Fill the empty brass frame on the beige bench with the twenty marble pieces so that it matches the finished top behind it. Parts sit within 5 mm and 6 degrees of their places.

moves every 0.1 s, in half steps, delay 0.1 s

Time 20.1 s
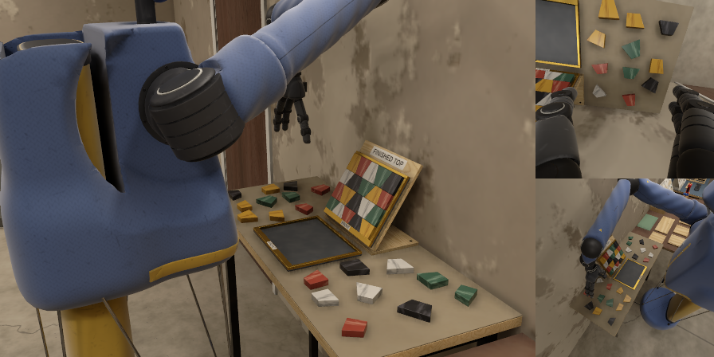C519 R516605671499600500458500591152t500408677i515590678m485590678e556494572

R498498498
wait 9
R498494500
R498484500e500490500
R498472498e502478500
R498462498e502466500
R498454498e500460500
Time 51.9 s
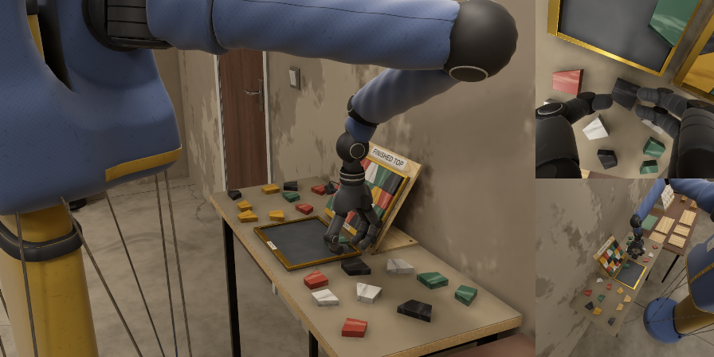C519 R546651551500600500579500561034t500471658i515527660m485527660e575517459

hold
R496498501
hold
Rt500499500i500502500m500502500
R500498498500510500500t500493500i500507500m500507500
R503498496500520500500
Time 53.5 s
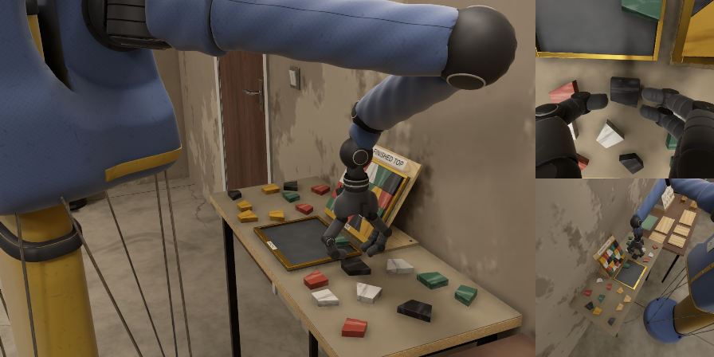C519 R548654550500600500595500532048t500464658i515534660m485534660e574519457

Re498498498
hold
hold
hold
R498512502
R496524501
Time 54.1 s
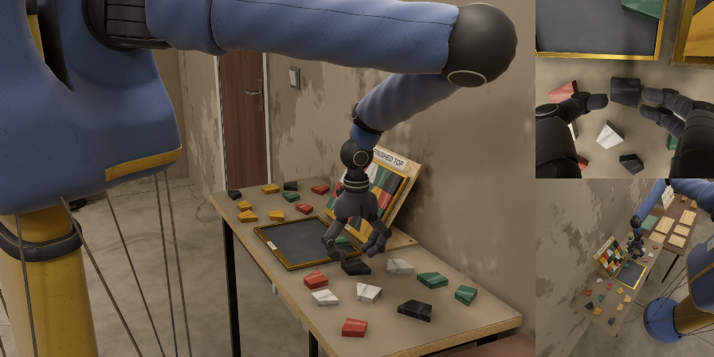C519 R548655550500600500595500532048t500464658i515534660m485534660e574519457

R496528501500502500500
R498524502t500504500i500496500m500496500
R498516500t500505500i500495500m500495500
R498508500
Rt500501500i500499500m500499500
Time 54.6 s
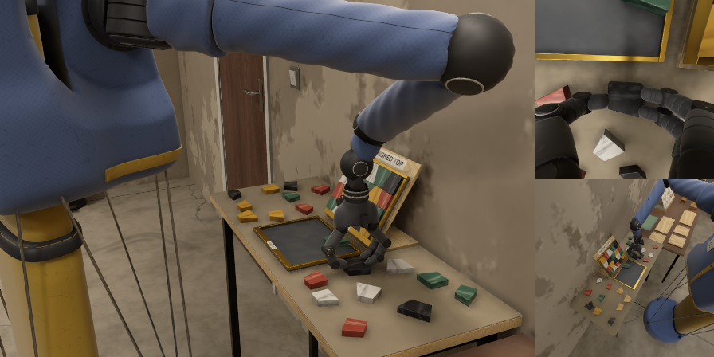C519 R548661550500600500595500531045t500465659i515532660m485532660e574522459

Rt500505498i500495498m500495498
Rt500510496i500492497m500492497
R496502499t500512496i500490497m500490497
Rt500512495
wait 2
R496498499
R496492499
R496480499
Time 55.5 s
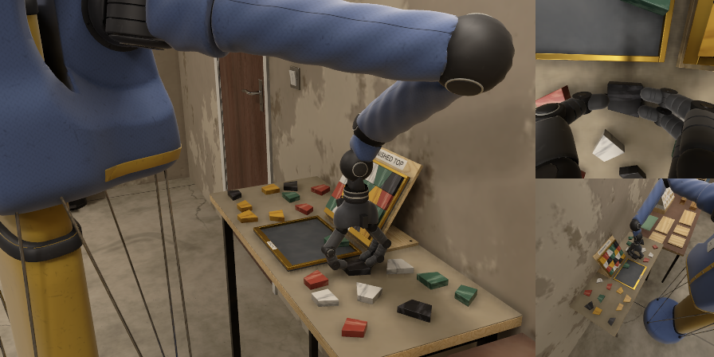C519 R548661550500600500595500531045t500465659i515532660m485532660e574522458

R496468499500498500500
R495460503500490498500
R494456507500478498500
R494462511500458500500e503478505
R491472514498440502500
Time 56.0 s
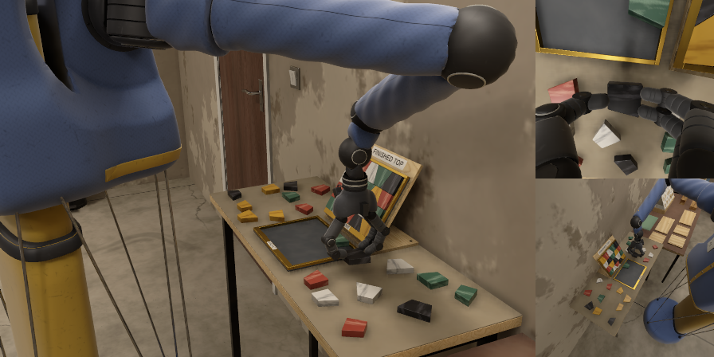C519 R547652551500600501588499547045t500465659i515532660m485532660e574518457

R490482520498422500500
R487488522500410500500
R487494522500404500500e507496524
R487496522498404500500e512490531
R487496524498404500500e512492531
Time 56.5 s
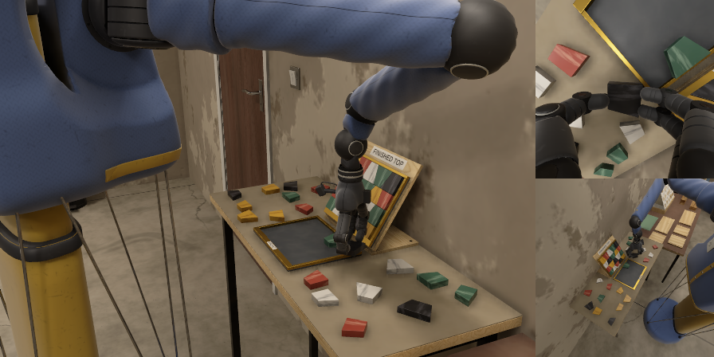C519 R545650556500600501526499597045t500465659i515532660m485532660e577516465

R487496522500404500500e507494526
R487496524500404500500e507498526
R487496524500404500500e507498528
R487498522500402500500e507494526
R487498522500402500500e507494526
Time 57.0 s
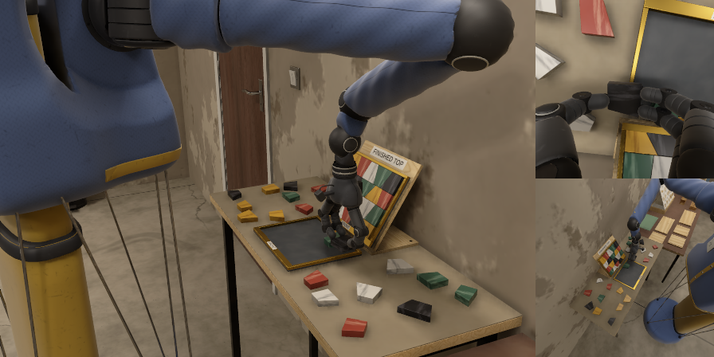C519 R542650562500600500440499580044t500465659i515532660m485532660e580514474

R487496522500404500500e505498527
R485496524500404500500e507494528
R487496524500404500500e507492528
R487496522500406498500e505494527
R488498518500418498500e503496523
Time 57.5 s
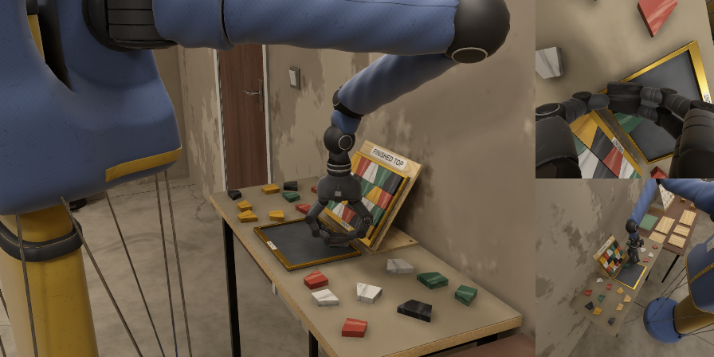C519 R539650568500600500400500504044t500465659i515532660m485532660e582513483

R489500514500434500500e503498515
R492504511500456500500e502500513
R494506507500474500500
R497508504500488500500
R498508502500496500500
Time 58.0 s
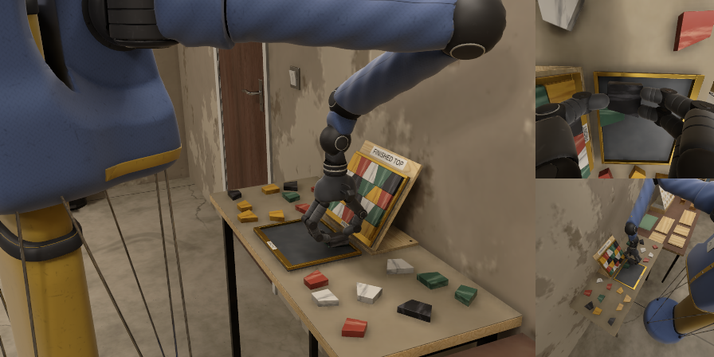C519 R538652571500600500406500466044t500465659i515532660m485532660e582513487

R498506500
R498504500
hold
R496498501
R496498501500498500500
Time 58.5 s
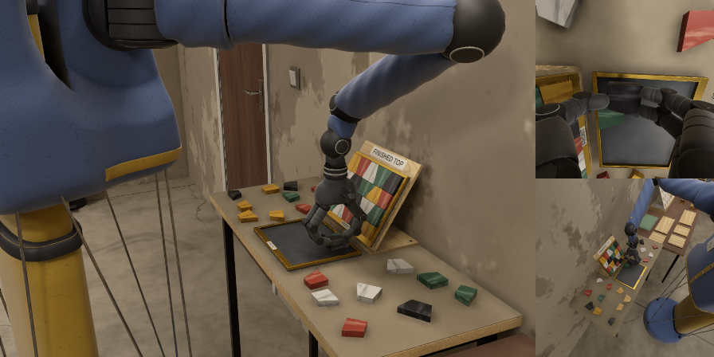C519 R538654571500600500406500466044t500465659i515532660m485532660e582514488

hold
hold
R498506500
R500516500
R498520500
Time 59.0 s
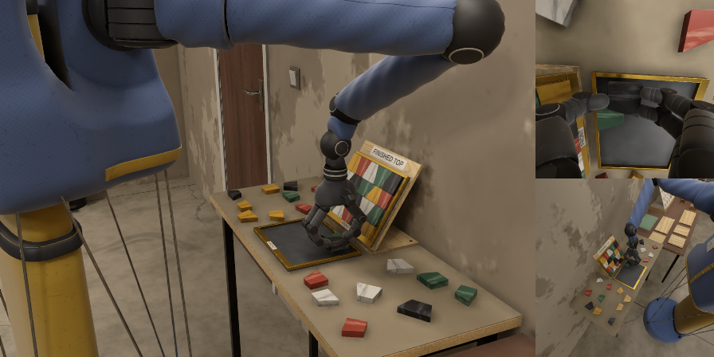C519 R538656571499600500406500465044t500465659i515532660m485532660e582515488

R498518502
R498512500
R498506500
hold
hold
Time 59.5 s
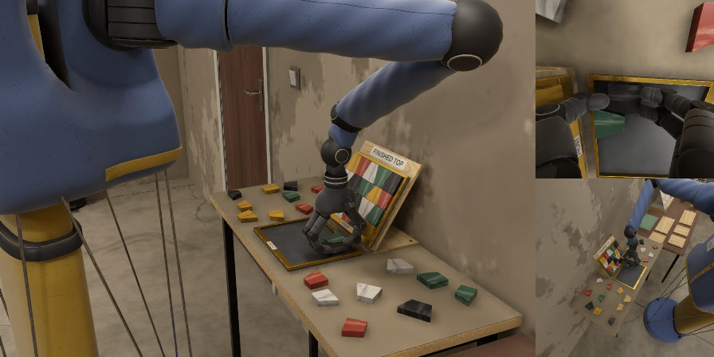C519 R538659571500600500406500465044t500465659i515532660m485532660e582517488

Rt500510496i500493498m500493498
R496496501501500496500t500503499i500497499m500497499
R494492501505500485500t500499501i500501500m500501500
R494490499510500471500t500499502i500502500m500502500
R500488500513500464500e500508508
R509490504513500464500t500499500i500503501m500503501e502510513
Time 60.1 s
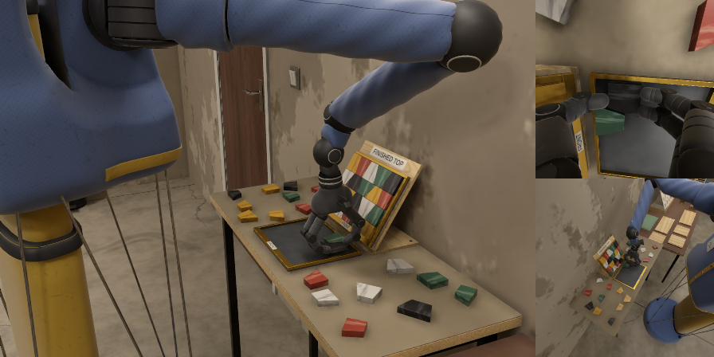C519 R538658571513599505407514466046t500464660i515533660m485533660e582518490

R515492507512500472500e498510510
R517496507508500479500e499508504
R515496505504500489500i500501501m500501501e496504497
R511496504501500494500e498504491
hold
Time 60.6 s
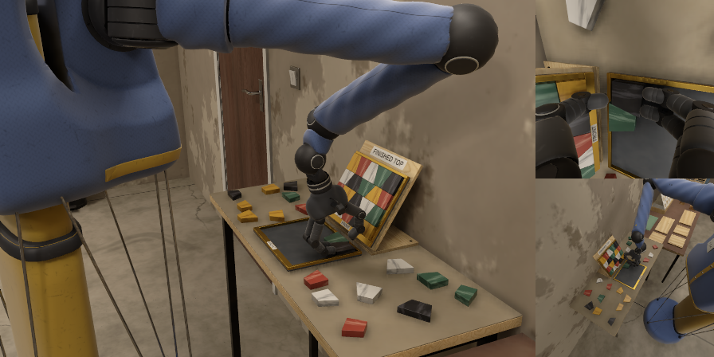C519 R543657573532594512412534468049t500464660i515535661m485535661e582520493

R500498502
hold
hold
R485486495496500511500
R471474492492500521500
R471470504491504527500
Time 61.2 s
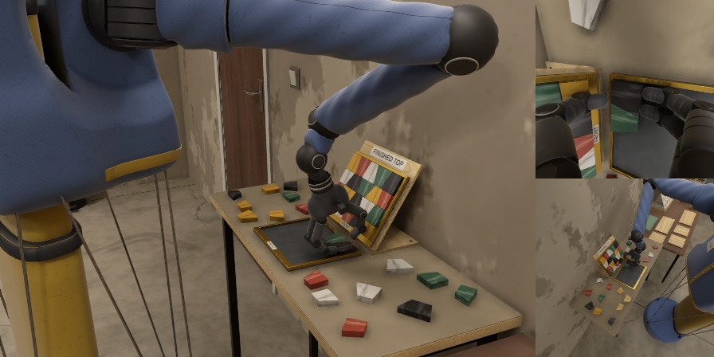C519 R542656572527596511410529467050t500464660i515536662m485536662e582518491

R475472522490510529500t500498503i500504506m500504506
R468476547492518529500t500493512i500511516m500511516e505480536
R455482571493526527500t500481516i500514514m500514514e507490569
R445486593494532521500t500477513i500519510m500519510e502504602
R440492606495536513500i500514503m500514503e499512616
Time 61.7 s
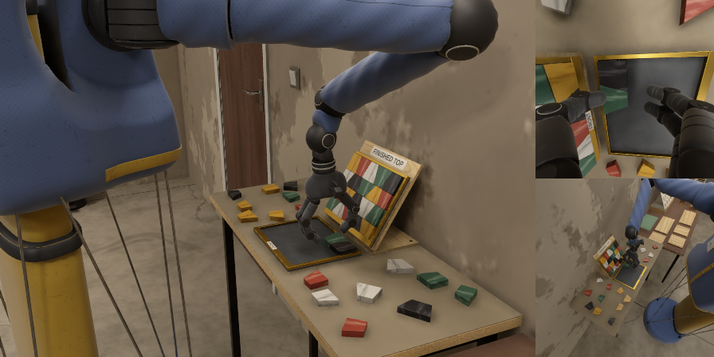C519 R533650583504600502402505480075t500451673i515548676m485548676e583514506

R440494616498538508500e492518621
R445496620500538502500e486522622
R457498622500536500500e480518618
R465498623502534500500e473518613
R473496625502532500500e471514604
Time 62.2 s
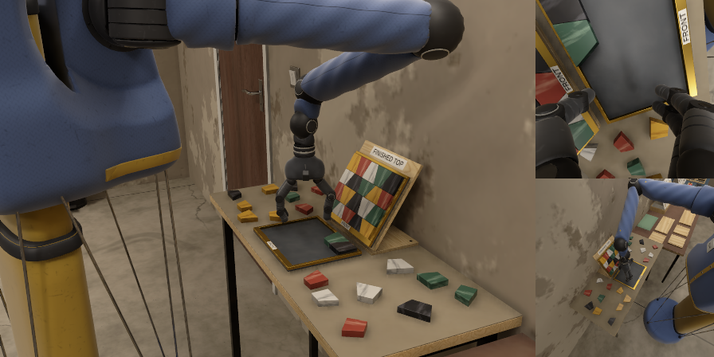C519 R520650614500600500401500515099t500438677i515560678m485560678e579519540

R481496627500532498500
R488496628500530498500
R494498629502528500500
R505496629502526500500
R511498629502524498500e456508587
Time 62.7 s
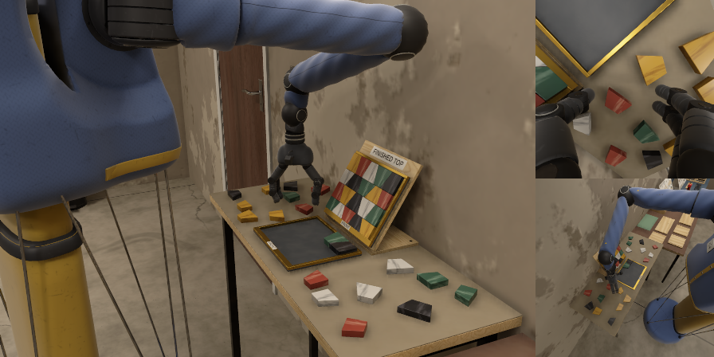C519 R517650649499600500409499542099t500438677i515560678m485560678e569523567

R515498627502522498500e452504588
R521496627502520498500
R528496626502520498500
R532498623500518498500
R537496622503516496500
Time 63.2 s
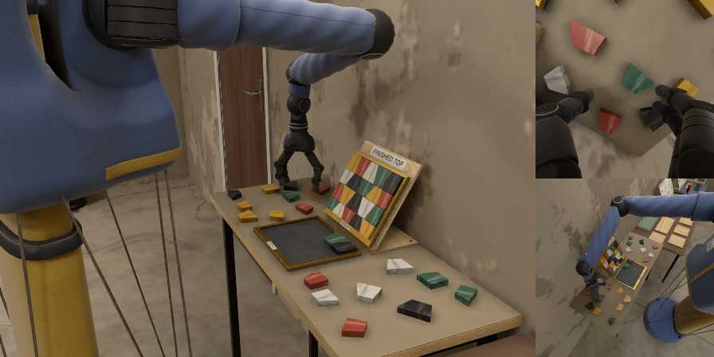C519 R523650683499600499419499559099t500438677i515560678m485560678e554524590

R539496620503514496500
R539496602503512496500
R533496580503510496500e433504568
R524498552503506496500
R514498531
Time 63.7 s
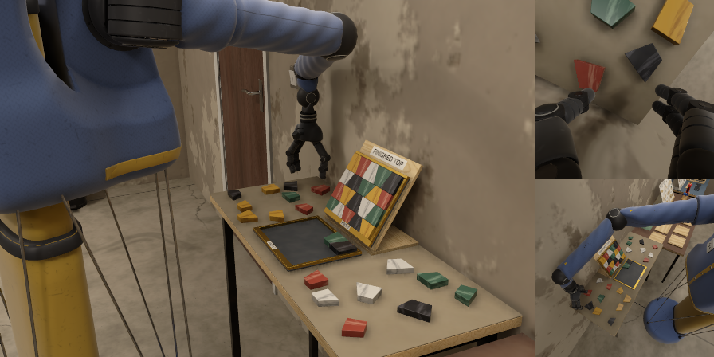C519 R532650710499600499427500568099t500438677i515560678m485560678e537525609

R505498513502502498500
R503498505
R500500500500500498500
hold
hold
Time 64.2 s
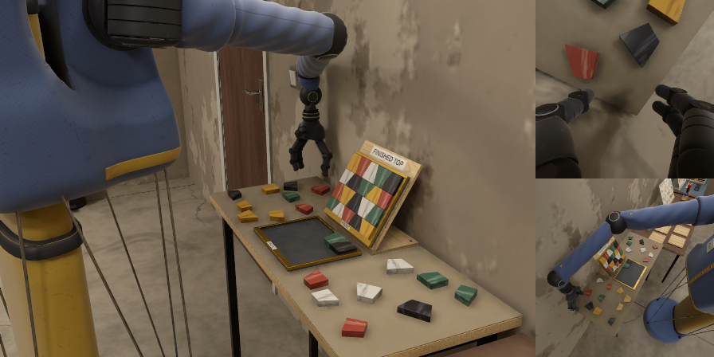C519 R534650713500600500428500569099t500438677i515560678m485560678e535526611

hold
hold
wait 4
R498514498500498500500
R498528498
R498536498
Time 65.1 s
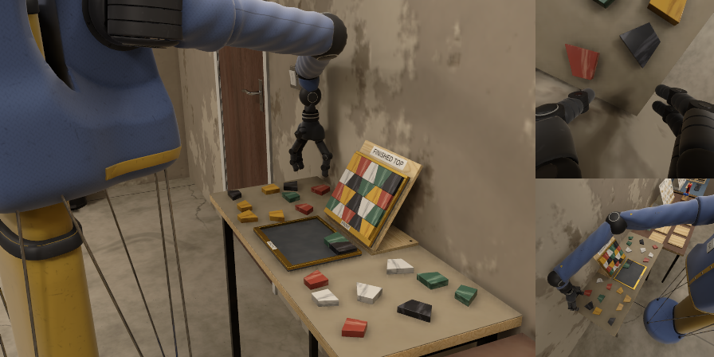C519 R534652713500600500427500568099t500438677i515560678m485560678e534528611

R498532500
R498524500
R496512497
R493504493502508498500
R490498488502516500500
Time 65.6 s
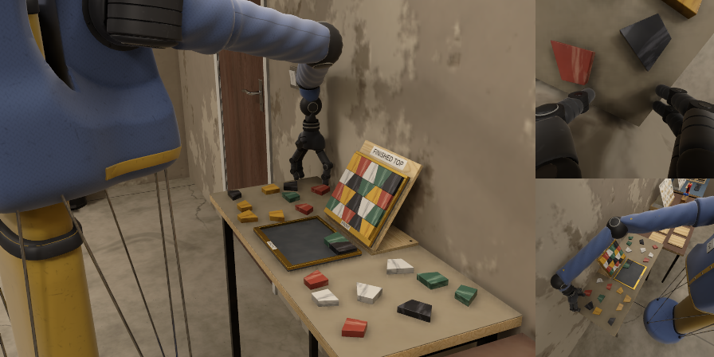C519 R534659712500600500427500569099t500438677i515560678m485560678e533532610

R487498481500524500500
R484498476500530500500
R484498476500532500500
R484496478500532500500
R486498481500526500500
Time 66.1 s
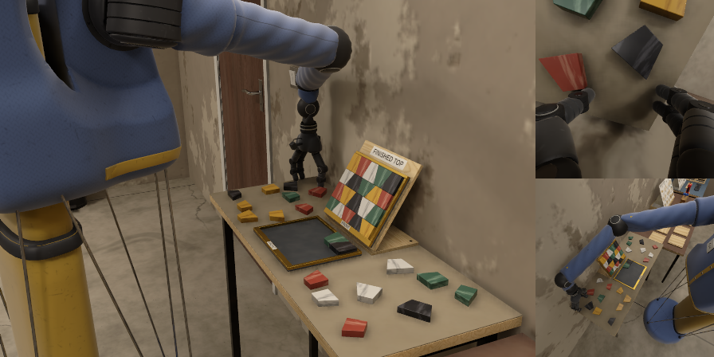C519 R531659707500600501447499585099t500438677i515560678m485560678e539535605

R489498485498518500500
R491498494498510500500
Re493500507
R498498500500500500500
hold
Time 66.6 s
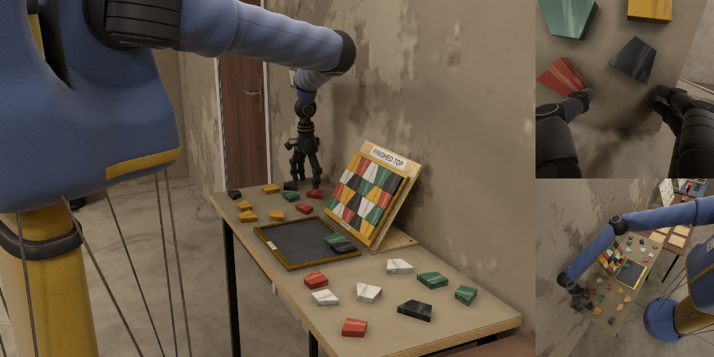C519 R529659705500600500457500590099t500438677i515560678m485560678e540535603

hold
R496490499
R496480499
R496470499
R498466498t500506500i500495500m500495500
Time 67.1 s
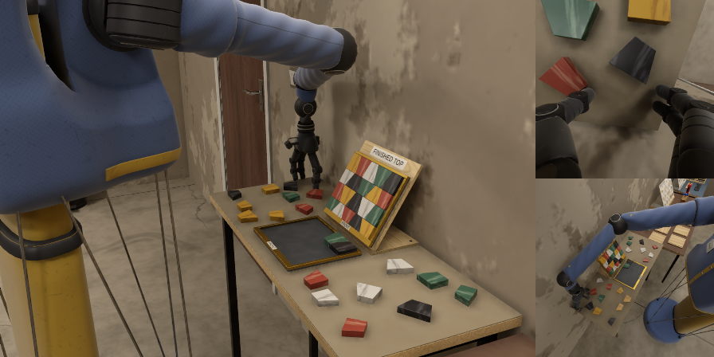C519 R529657705500600501457500590099t500438677i515560678m485560678e541534603

R502470492500506500500t500514500i500487500m500487500
R503476486500514500500t500513500
R503482474500526500500t500508500i500488496m500488496
R508486463500538500500t500508493i500488488m500488488e525492477
R512492449500550502500t500510487i500487483m500487483e536484464
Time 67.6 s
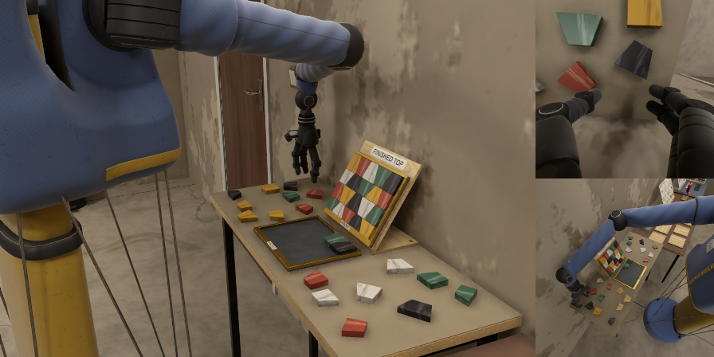C519 R530651701500600501470499595072t500451677i515545676m485546676e547531597

R513494444500558502500t500511483i500496493m500496493e539482459
R514498440500560500500t500506491i500496493m500496493e537490457
R514496442500560500500t500501497e533504458
R512500451500552502500e526508462
R508504461498540502500t500500499i500500498e517492477
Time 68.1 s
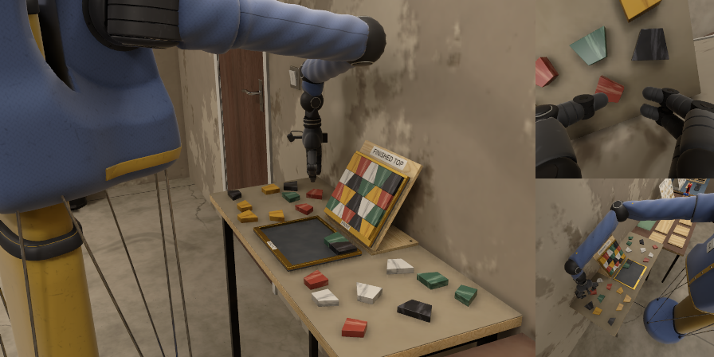C519 R534650686500600501523499597049t500463662i515534661m485534661e557529584

R505506475498528500500t500501497e508488491
R503508484500516500500t500502501i500499499m500499499
R500512492500508500500t500502502i500497499m500497498
R499512496t500501499i500501500m500501500
R498510500i500501500
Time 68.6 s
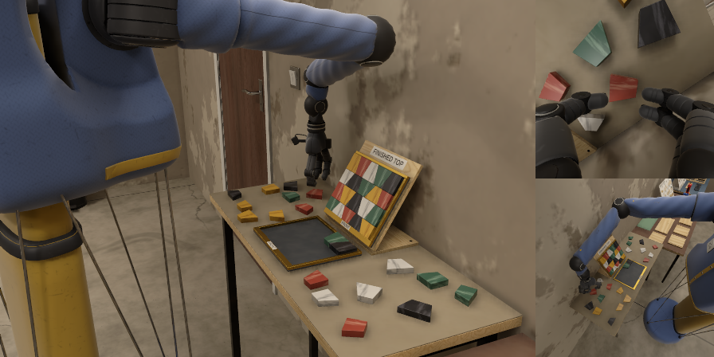C519 R536653681500600501541499591046t500464662i515533660m485533659e559528582

R498506500
Rm500501500
hold
hold
R492512500500502500500
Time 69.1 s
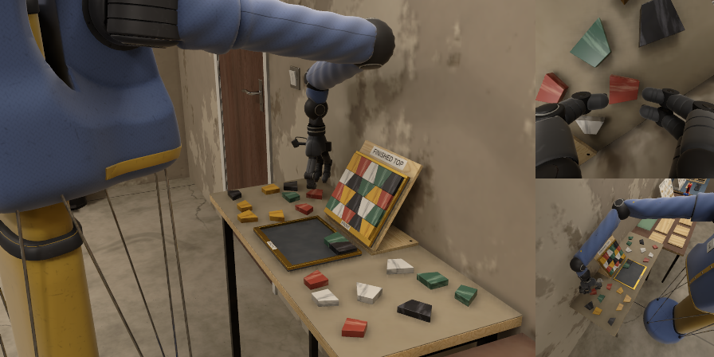C519 R536654680500600501541499591048t500464659i515534660m485534660e559529582

R485526501500504500500
R487532502
R494526501500502500500t500503499i500496500m500496500
R498516502t500504499i500495500m500495500
R496508501m500495500
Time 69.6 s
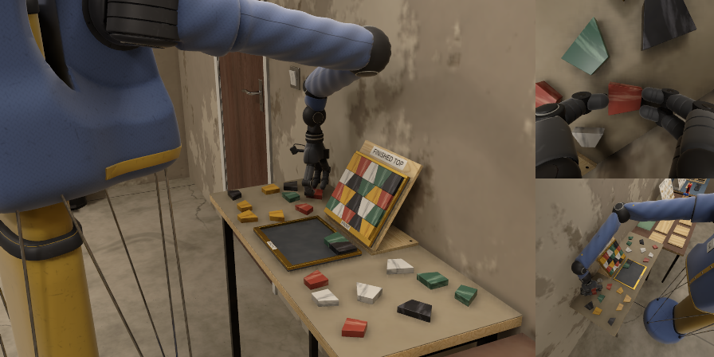C519 R534661681500600500543500590045t500465659i515533660m485532660e557534583

R496502499t500501500i500499500m500499500
Rt500506498i500496498m500496498
Rt500510496i500492497m500492497
Rt500512496i500490497m500490497
R496502499m500490497
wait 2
R496498499
R496492499
R496482499
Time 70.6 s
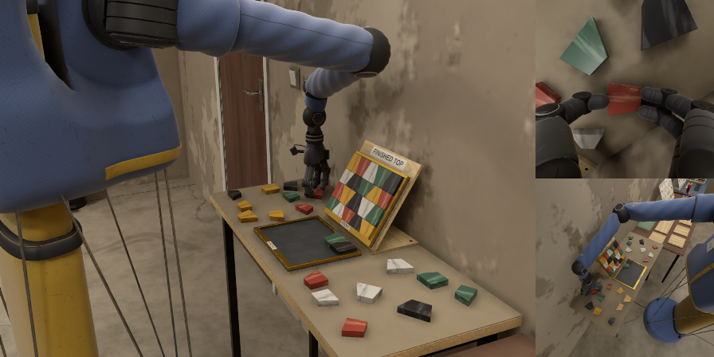C519 R534661681500600500543500590045t500465659i515532660m485532660e557534583

R496468497500498500500e506480501
R494458489500492500500
R489456475500480500500
R481462453500462500500
R475472432498444500500
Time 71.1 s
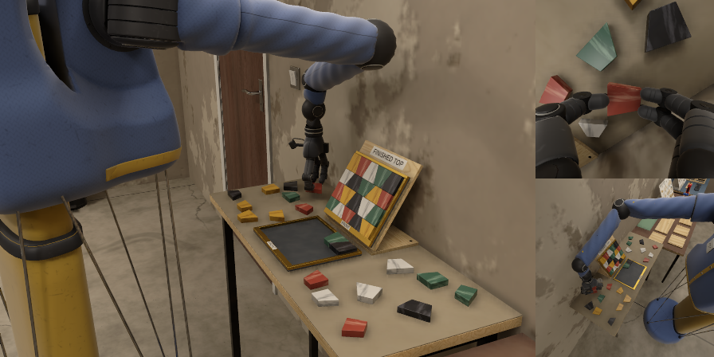C519 R533653677500600501533499595044t500465660i515532660m485532660e562527578

R473482411498428500500e535466450
R470490398498416500500e536464444
R471494392500410502500e537462436
R473498391498408502500
R481498392498406502500
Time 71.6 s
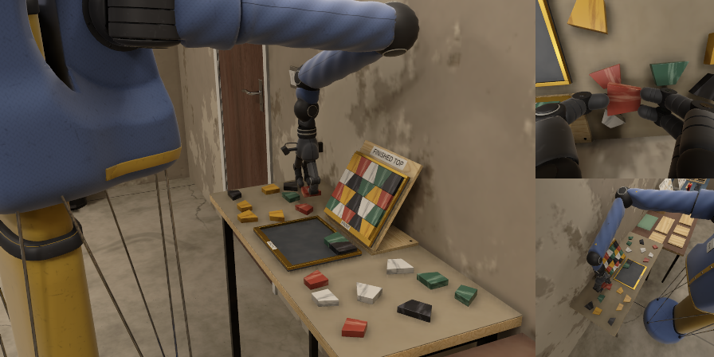C519 R526650652500600501462499593044t500465660i515532660m485532660e572517562

R484498395498404502500t500513494i500491497
R490498396498406500500e524468442
R492498398498406500500e522464443
R498496400498404500500e520466439
R503498403498404502500
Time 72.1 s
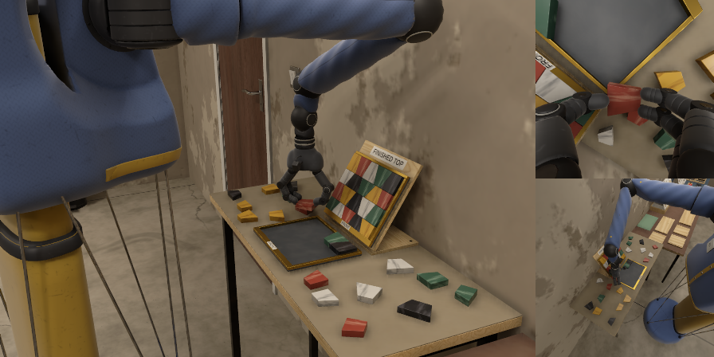C519 R523650624500600501404500529044t500465660i515532660m485532660e578508546

R506500418498418502500
R509500436498436500500e514482452
R506504458498456500500e508488471
R503506476498472500500e506496483
R498510489
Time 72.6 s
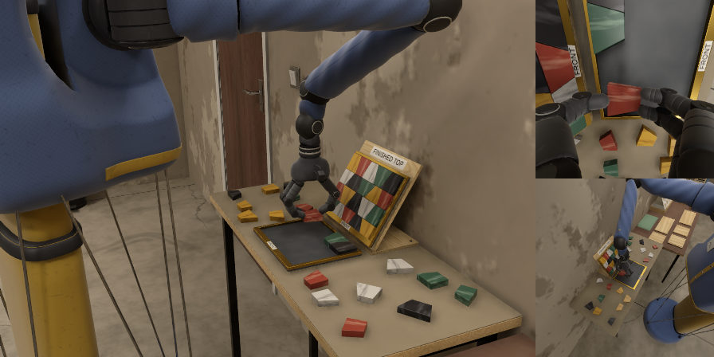C519 R525651606500600501405500469044t500465660i515532660m485532660e581504535

R498508498500496500500
R498508500
R498504500
hold
R498498500
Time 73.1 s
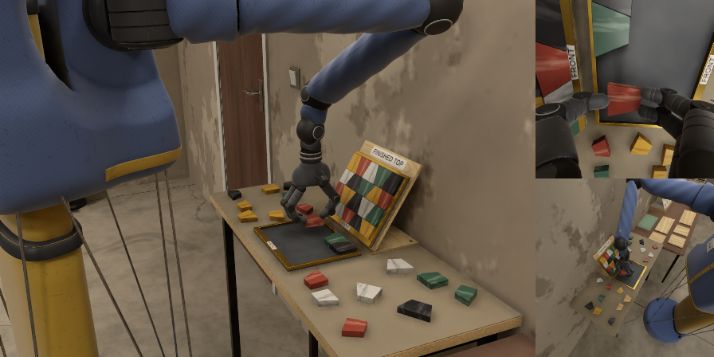C519 R525654605500600501406500465044t500465660i515532660m485532660e581506535

hold
hold
R498508502500498500500
R498518502
R498520500
R498518500
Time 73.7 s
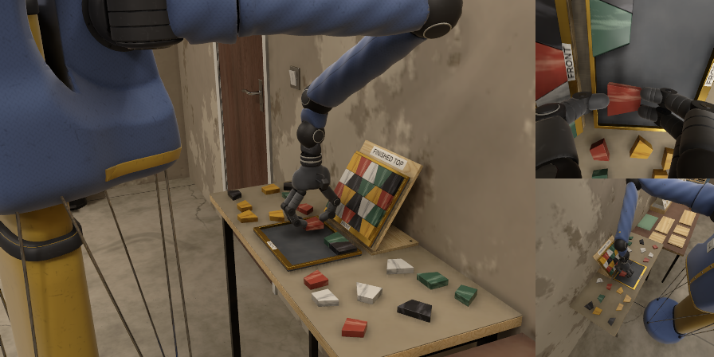C519 R526657605499600500406500465044t500465660i515532660m485532660e581508535

R498512500
R498506502e500522490
R498500502e500520488
hold
R496498499
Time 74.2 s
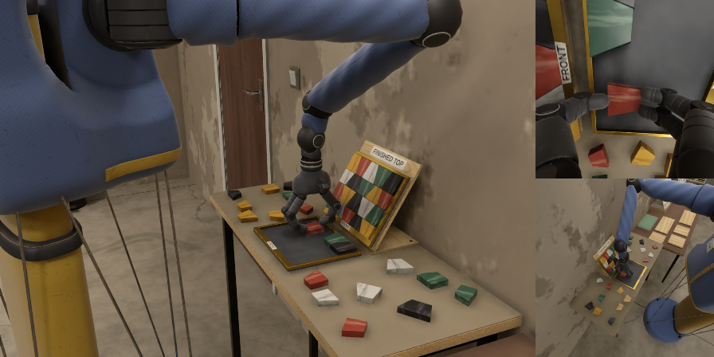C519 R526659605500600500406500465044t500465659i515532660m485532660e581512534

hold
Rt500510496i500493498m500493498
Rt500503498i500498499m500498499
R496496499500500498500t500499501i500501500m500501500
R494492499505500485500t500499502i500502500m500502500
R494490499510502471500
R500490502513502466500t500499501i500503502m500503502e493518527
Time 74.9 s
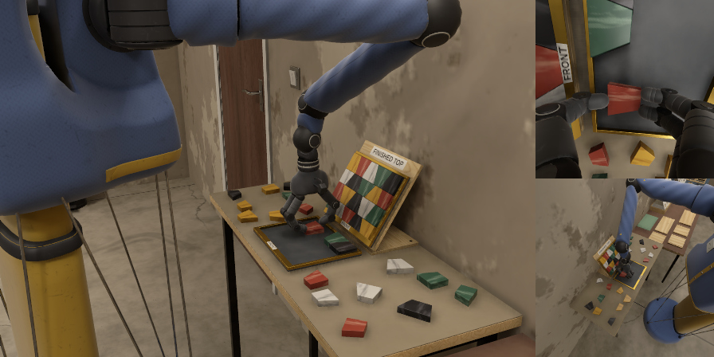C519 R525658605509599504407510465047t500464661i515533660m485533660e580512538

R509492504513500464500t500500499m500502501e489538522
R515494505510500469500i500502501e494532519
R519494508509500477500t500500499m500501500
R516496509505500487500
R511496506
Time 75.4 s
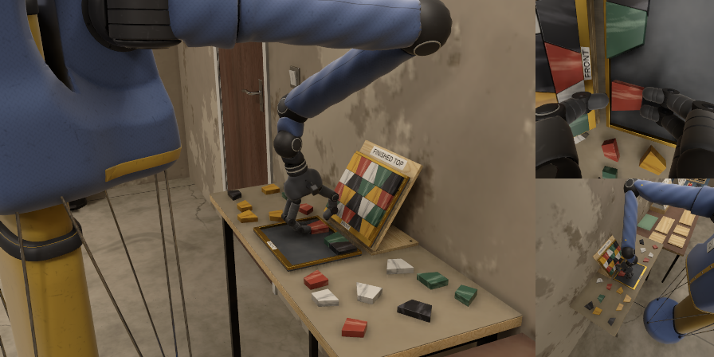C519 R530657607531594512411533468049t500464660i515536661m485535661e578517543

R505498503
hold
hold
hold
R483486494496500511500
R474476489492502521500t500500499i500499500m500499500
